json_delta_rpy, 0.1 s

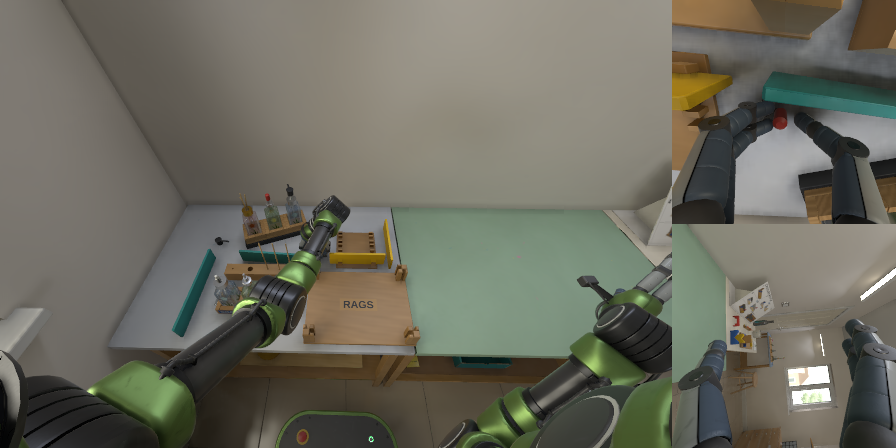R 392 -625 344, 61 -79 4, -2 3 100, 126, tips 0 -75 146, 12 74 147, -12 74 147. L 664 92 17, 0 0 -100, -1 100 0, 21, tips 0 20 145, 12 -19 146, -12 -19 146. Base. Camera 112 1 805, 66 2 -75, 3 -100 0

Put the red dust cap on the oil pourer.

{"left": {"grip": 0.11, "index": {"index_x": 0.0, "index_y": 1.0, "index_z": 0.0}, "middle": {"middle_x": 0.0, "middle_y": 1.0, "middle_z": 0.0}}}
